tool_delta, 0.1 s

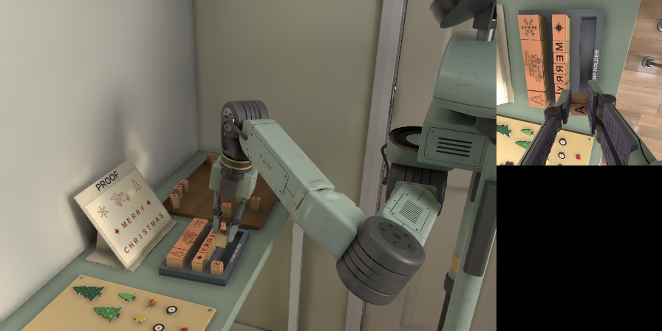R -46 537 852, -16 99 5, 96 17 -23, 21. Base. Camera 633, 0 42 91, 100 0 0

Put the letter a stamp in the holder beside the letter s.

R488504516500500503479
